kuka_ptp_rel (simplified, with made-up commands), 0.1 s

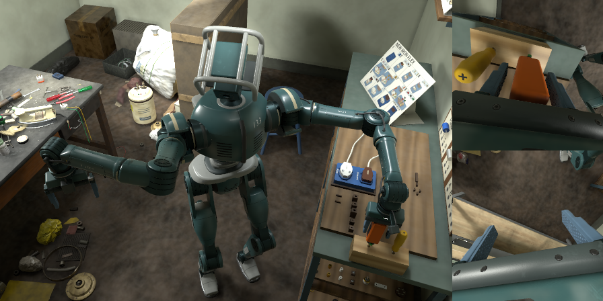R joints 113 13 70 107 64 97 54, 164 -571 345, 0 0 -100, 0 100 0, 110. L joints 97 55 -102 84 -85 84 -11, 519 347 172, 1 0 -100, -63 -78 0, 64. Torso joints 432. Base. Camera 1017 -387 1253, -68 25 -69, 35 94 0

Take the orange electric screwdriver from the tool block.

; hold
